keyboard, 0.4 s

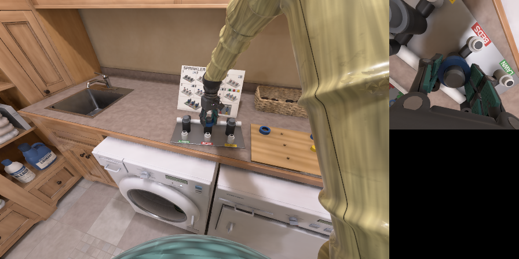R 77 469 627, -1 100 0, -92 0 -39, 55. Base. Camera 558, 0 65 76, 100 0 0

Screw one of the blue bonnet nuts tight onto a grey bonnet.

> z11
